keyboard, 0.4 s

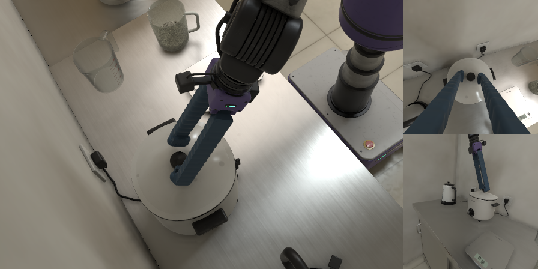R -146 819 334, -41 91 -4, -10 0 99, 60. Camera 1979, -11 90 42, 99 12 0

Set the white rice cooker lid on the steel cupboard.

> a5 f11 s1
